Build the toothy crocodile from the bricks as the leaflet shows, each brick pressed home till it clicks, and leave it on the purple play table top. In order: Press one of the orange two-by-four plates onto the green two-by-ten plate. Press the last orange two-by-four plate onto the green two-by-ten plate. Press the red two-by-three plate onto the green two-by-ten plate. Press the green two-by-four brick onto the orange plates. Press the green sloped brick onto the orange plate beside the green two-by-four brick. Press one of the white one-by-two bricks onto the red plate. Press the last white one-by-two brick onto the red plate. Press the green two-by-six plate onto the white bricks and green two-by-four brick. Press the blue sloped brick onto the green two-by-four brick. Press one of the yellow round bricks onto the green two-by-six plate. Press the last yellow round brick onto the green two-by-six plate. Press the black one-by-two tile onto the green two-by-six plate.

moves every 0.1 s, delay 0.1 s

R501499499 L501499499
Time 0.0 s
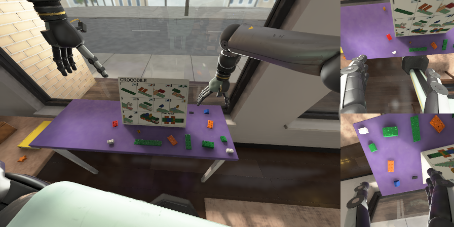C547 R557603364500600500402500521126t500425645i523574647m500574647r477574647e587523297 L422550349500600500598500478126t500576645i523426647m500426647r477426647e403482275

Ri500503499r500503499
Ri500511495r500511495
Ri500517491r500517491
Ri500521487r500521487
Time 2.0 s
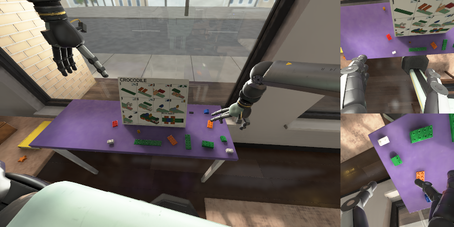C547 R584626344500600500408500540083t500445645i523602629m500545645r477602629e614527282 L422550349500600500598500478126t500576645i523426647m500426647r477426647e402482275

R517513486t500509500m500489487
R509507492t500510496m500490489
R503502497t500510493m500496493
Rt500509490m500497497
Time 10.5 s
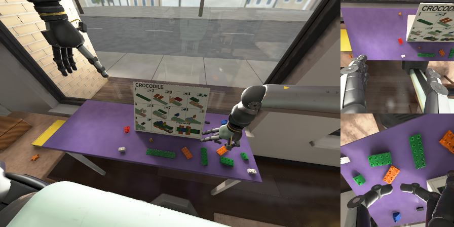C547 R566634319500600500407500537013t500482629i523601630m500513630r477601630e620532279 L423550349500600500598500478126t500576645i523426647m500426647r477426647e403482275

R497492498t500495500i500501500m500507500r500501500
R489492497500499500500t500490502i500503498m500514501r500503498
R479497496500497500500t500489502m500514501
R471503496500488500500
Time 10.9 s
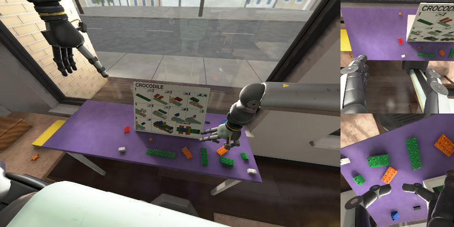C547 R561631319500600500406501535029t500475629i523603629m500522630r477603629e617531282 L423550349500600500598500478126t500576645i523426647m500426647r477426647e402482275

R465507495500477500500
R462509494500470500500
R461510494500467501500t500499499
R463510494500467501500
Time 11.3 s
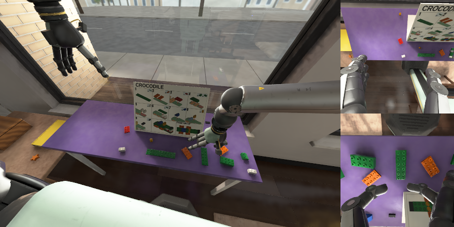C547 R545635316501600500400501494038t500471630i523602630m500527630r477602630e606532291 L423550349500600500598500478126t500576645i523426647m500426647r477426647e403482275

R464510494500468501500e468502519
R465511494500473500500e468501518
R465511495501479500500
R471511496501487501500
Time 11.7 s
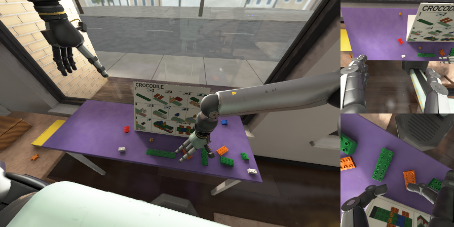C547 R531640314501600500410501457038t500471629i523602630m500527630r477602630e595533297 L423550349500600500598500479126t500576645i523426647m500426647r477426647e403482275

R480509497500495501500
R490506497
hold
hold
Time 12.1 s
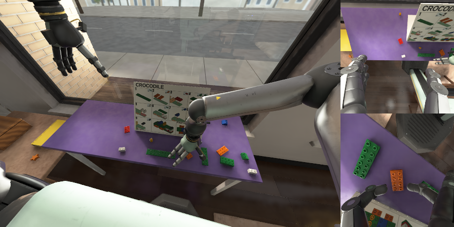C547 R523643313500600500413500450038t500471629i523602630m500527630r477602630e587536301 L423550349500600500598500478126t500576645i523426647m500426647r477426647e403482275

hold
R500505500
R500511500
R500515500
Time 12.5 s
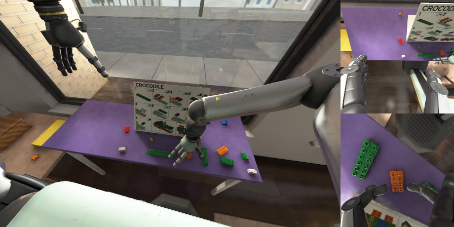C547 R523646314500600500413500450038t500471629i523602630m500527630r477602630e587538302 L423550349500600500598500478126t500576645i523426647m500426647r477426647e403482275

R500516500501499500500
R500514499
R500509499t500502500m500498500
R501504499t500506500m500495500
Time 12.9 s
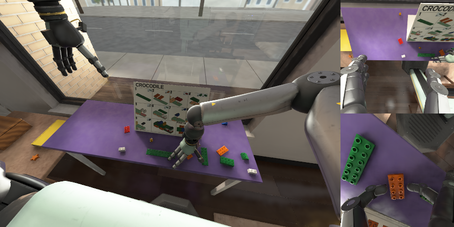C547 R523652314500600500414500449038t500471629i523602630m500527630r477602630e585542303 L423550349500600500598500478126t500576645i523426647m500426647r477426647e403482275

R501501499t500509500m500492500
Rt500511500m500490500
Rt500509500m500495500
Rt500497499m500499499
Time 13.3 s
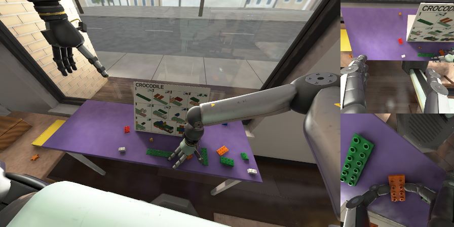C547 R523652314500600501414500449026t500478630i523602630m500522631r477602630e586542303 L423550349500600500598500478126t500576645i523426647m500426647r477426647e403482275

Rt500498498i500499501m500495497r500499501
R500501499i500496503m500494497r500496503
Rt500502499i500495504m500494498r500495504
R501497499i500495504r500495504
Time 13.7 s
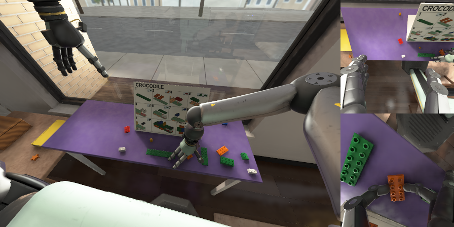C547 R523652314500600500414500449026t500476628i523599632m500519629r477599632e585542303 L423550349500600500598500478126t500576645i523426647m500426647r477426647e403482275

R501494499i500494505r500494505
R500491499t500504499i500494505m500495499r500494505
R500489499t500505498i500495504m500494498r500495504
R500487499i500498502m500493498r500498502
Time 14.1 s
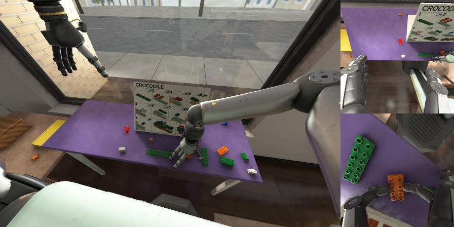C547 R523649314500600501414500449025t500476629i523593637m500519630r477593637e586540303 L423550349500600500598500478126t500576645i523426647m500426647r477426647e403482275

R501488499t500506498i500498501m500492497r500498501e501489498
R501492499
Ri500499501m500491496r500499501
hold
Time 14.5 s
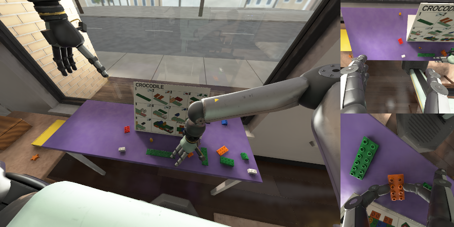C547 R523645314500600501414500449025t500477629i523587641m500519631r477587641e586537302 L423550349500600500598500478126t500576645i523426647m500426647r477426647e403482275

hold
hold
R499492499
R496486500t500505498i500500499m500493497r500500499
R489485500500501500500t500504498
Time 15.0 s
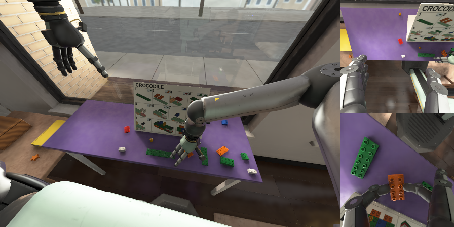C547 R522643314500600501414500449025t500477629i523588640m500519631r477588640e586535302 L423550349500600500598500478126t500576645i523426647m500426647r477426647e403482275

R480488500500503500500i500501499m500494497r500501499
R469491500500509500500
R460494501500516500500i500506496m500494498r500506496
R452496501500522500500t500503498m500495498
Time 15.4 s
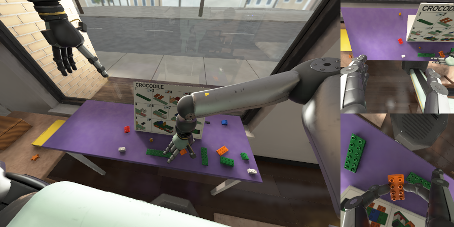C547 R512639314500600500409500458025t500477629i523585643m500519631r477585643e579535304 L423550349500600500598500478126t500576645i523426647m500426647r477426647e403482275

R446497501500527500500i500507496r500507496e451509508
R447500501500527501500i500506496r500506496e452511505
R451502501501525501500t500503499e455511502
R459504500501519500500r500503498
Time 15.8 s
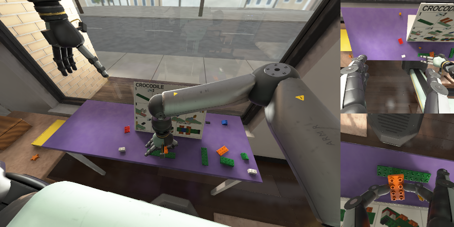C547 R487639315500600500400500500025t500477629i523591638m500519631r477591638e555540307 L423550349500600500598500479126t500576645i523426647m500426647r477426647e403482275

R465506500501515500500
R476509500501509501500i500501499
R483511500501504501500
R492513500
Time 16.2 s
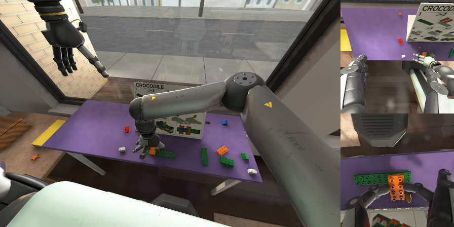C547 R475643316500600500401500515025t500477629i523592638m500519631r477593637e543545306 L423550349500600500598500478126t500576645i523426647m500426647r477426647e403482275

R497514499i500499501
R500509499
hold
Ri500501499
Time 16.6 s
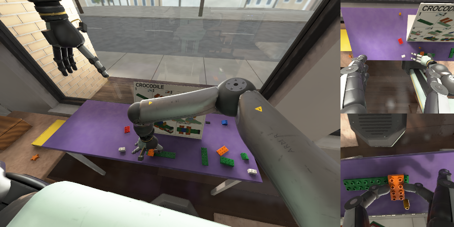C547 R474647316500600501401500515025t500477629i523592638m500519631r477593637e541547306 L423550349500600500598500478126t500576645i523426647m500426647r477426647e403482275

hold
R501500499
R501502497
R502504495
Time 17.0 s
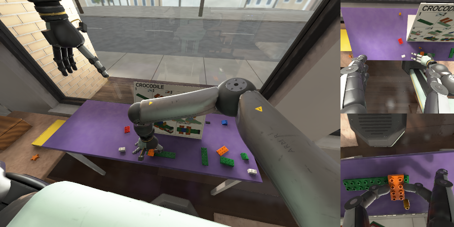C547 R474648316500600501401500515025t500477629i523590639m500519631r477593637e542548306 L423550349500600500598500478126t500576645i523426647m500426647r477426647e403482275

R502504496
R501502498
R501502499
R501502499
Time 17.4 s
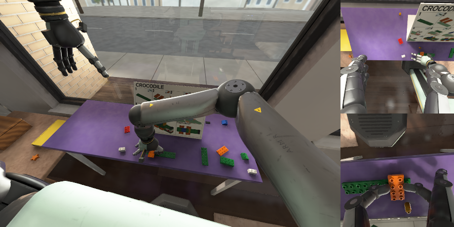C547 R474649315500600501401500515025t500477629i523590640m500519631r477593637e542549306 L423550349500600500598500478126t500576645i523426647m500426647r477426647e403482275

hold
hold
R501503499t500505498i500503498m500492497
R501504499t500504498i500502499m500493497r500499500
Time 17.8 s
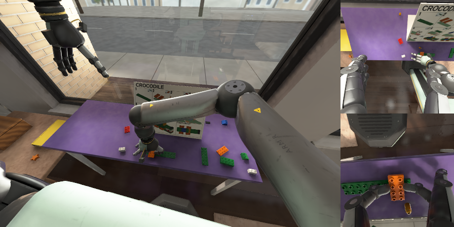C547 R474650315500600501401500515025t500477629i523590639m500519631r477593637e542549306 L423550349500600500598500478126t500576645i523426647m500426647r477426647e403482275

R501502499t500501499i500501500m500498499r500499500
R501500499t500499500i500499501m500500501r500501500
R501499499m500501500
R501498499t500499500m500502500
R501492499499501500500t500499500m500502500
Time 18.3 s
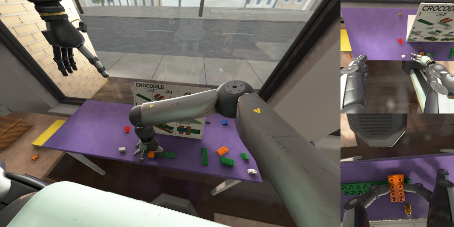C547 R474650315500600501401500515026t500476629i523590640m500520631r477593637e542549306 L423550349500600500598500478126t500576645i523426647m500426647r477426647e403482275

R501487500i500502499m500502500r500501499
R501490504t500501500i500507495r500505496
R501495506t500503500i500513490m500498500r500510492
R501499504t500506500m500495500
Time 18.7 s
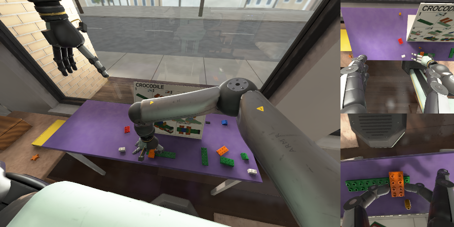C547 R475646316500600500401500516028t500476629i523591638m500522631r477594636e542547306 L423550349500600500598500478126t500576645i523426647m500426647r477426647e403482275

hold
Rm500495500
Rt500503500m500495500
Rm500495500
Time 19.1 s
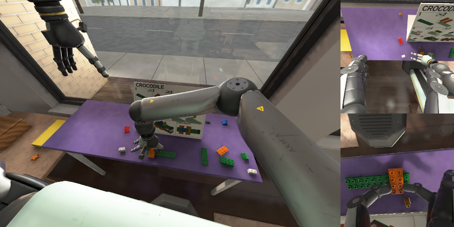C547 R475646317500600500401500516018t500481629i523601631m500516631r477603629e542547306 L423550349500600500598500478126t500576645i523426647m500426647r477426647e403482275

Rt500503500m500495500
Rt500504500m500496500
Rt500504500m500497500
Rt500504500
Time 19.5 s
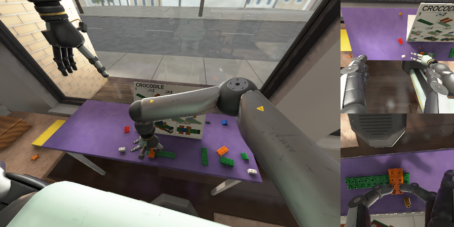C547 R475646317500600500401500516009t500484629i523601631m500511631r477603629e542547306 L423550349500600500598500478126t500576645i523426647m500426647r477426647e403482275

Rt500504500
Rt500501499i500501499m500497499r500499500
Rt500501500i500502498m500499500r500500499
R500501499t500501499r500500499
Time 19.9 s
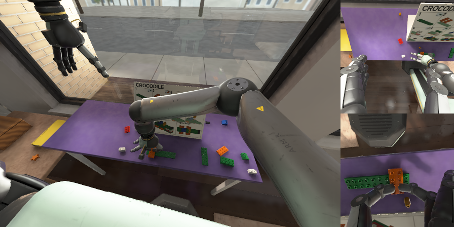C547 R475646317500600500401500516004t500487629i523600631m500509630r477602630e542547306 L423550349500600500598500478126t500576645i523426647m500426647r477426647e403482275

R500504499t500502500i500503497m500501500r500501499
R501506499r500500501
R501505500
R501505500r500500501
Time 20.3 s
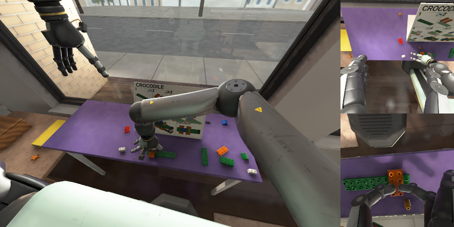C547 R475648317500600500401500516003t500489628i523600631m500509630r477603629e542549306 L423550349500600500598500478126t500576645i523426647m500426647r477426647e403482275

R501507499
R501508499m500501501
R501509499t500499501i500502498
R501509499t500500501i500501499m500498500r500500499
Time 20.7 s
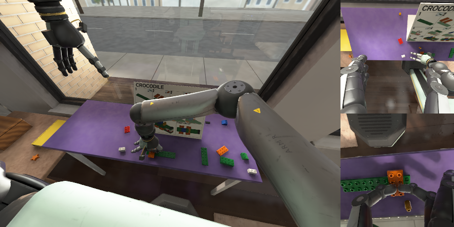C547 R474649317500600500401500516001t500490627i523600631m500509628r477601631e542550307 L423550349500600500598500478126t500576645i523426647m500426647r477426647e403482276

R501508499t500501501m500497500r500499500
R501503499t500500502i500502498m500498501r500501499
R501497499t500498503i500504497m500502503r500504496
R502493499t500496503m500504503r500504496e501493500
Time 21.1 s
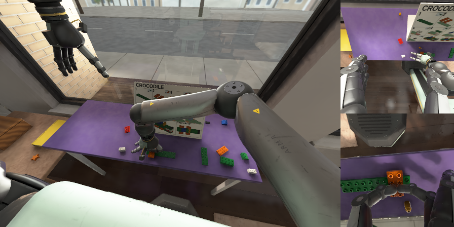C547 R474649317500600500401500516000t500491626i523599632m500507628r477598634e542549306 L423550349500600500598500478126t500576645i523426647m500426647r477426647e403482276

R502492499m500504502
R501494499m500503501r500504496
Rr500504496
hold
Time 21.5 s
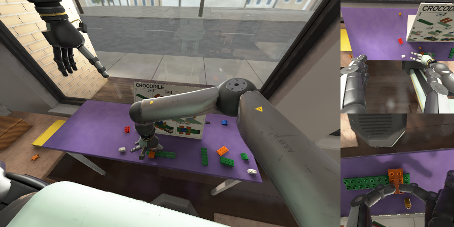C547 R475647317500600500401500516006t500487628i523603629m500511630r477597634e542547306 L423550349500600500598500479126t500576645i523426647m500426647r477426647e403482275

hold
R503493498t500501500m500499500r500505495
R508488497t500503499i500498502m500497498r500504496
R519488495t500501500i500499500m500499500r500505495
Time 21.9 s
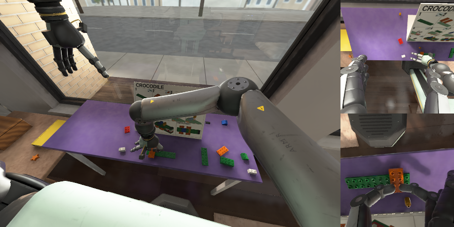C547 R476645316500600500401500516005t500488628i523603629m500510630r477597634e544546306 L423550349500600500598500478126t500576645i523426647m500426647r477426647e403482275

R530492492t500501500m500499500e529492503
R541495490500503500500t500502499i500498502m500497499r500503497e535483501
R548496488500505500500t500499500i500502499m500500501r500505495e541483499
R553497486499507500500t500502499i500499501m500497499r500504496e550493498
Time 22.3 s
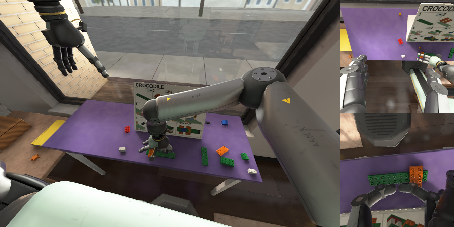C547 R493642313500600500402500520001t500489628i523602630m500508629r477597634e560539307 L423550349500600500598500478126t500576645i523426647m500426647r477426647e403481275

R556499485499510500500t500500501i500501499m500501501r500502498e553498495
R558500485500511500500m500501501r500502498e554498491
R558499485500511500500e555499487
R557499485499511500500i500504497r500504497e554498482
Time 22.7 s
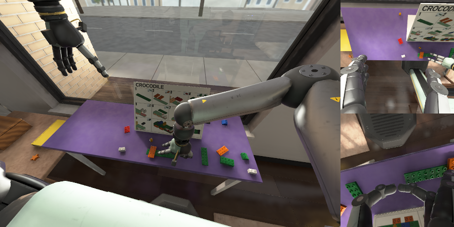C547 R517642307499600500406499535002t500489629i523600631m500509630r477595635e584539303 L423550349500600500598500478126t500576645i523426647m500426647r477426647e403482275

R557500485499511499500
R557500488500510499500i500502498
R556499490500510499500r500504496
R550500494500509500500r500504496
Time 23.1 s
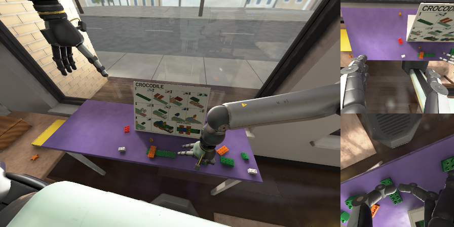C547 R539641302500600500412500548003t500489629i523603629m500509631r477599633e601538295 L423549349500600500598500479126t500576645i523426647m500426647r477426647e403481275

R544500499499508500500e535499472
R540500504499507500500
R535499510500507499500
R529500516500506499500
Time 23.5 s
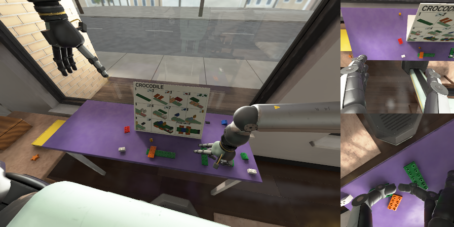C547 R559642304499600499419500559003t500489629i523603629m500509631r477599633e621538280 L423550349500600500598500478126t500576645i523426647m500426647r477426647e403482276

R525499522500504500500
R522500527500503500500
R520500529e500498500
R515502523
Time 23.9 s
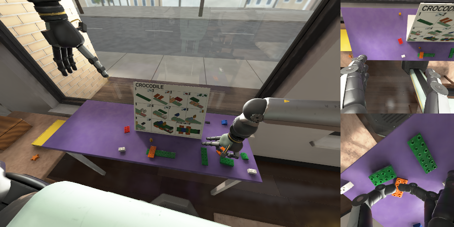C547 R569642315499600499422500563003t500489629i523603629m500509631r477599633e623538277 L423550349500600500598500478126t500576645i523426647m500426647r477426647e403482275

R509503515
R505503507
hold
hold
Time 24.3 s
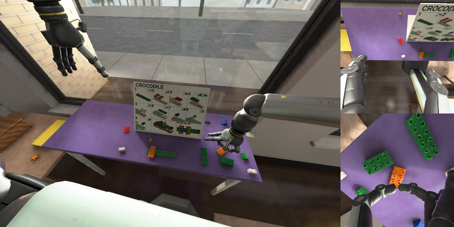C547 R572643319499600499422500563003t500489629i523603629m500509631r477599633e623539278 L423550349500600500598500478126t500576645i523426647m500426647r477426647e403482275

hold
R500507500501500499500
R500515500
R500516500
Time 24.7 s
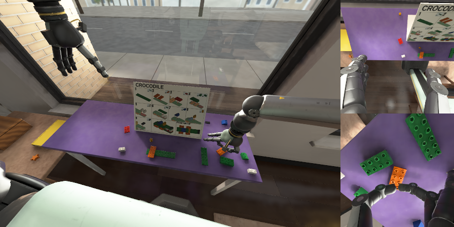C547 R572647320500600500422500563003t500489629i523603629m500509631r477599633e622541279 L423550349500600500598500478126t500576645i523426647m500426647r477426647e403482275

R499513500501500500500
R500507499
hold
hold
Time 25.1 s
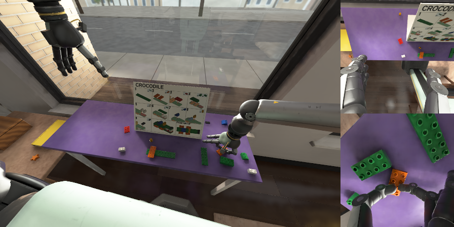C547 R572650320500600501422500563002t500489628i523603629m500509630r477599633e622543279 L423550349500600500598500478126t500576645i523426647m500426647r477426647e403482275

R500501499
Rt500499501
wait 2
Rm500501501
R501501499
R505501501
R509500503t500499502
R511501504
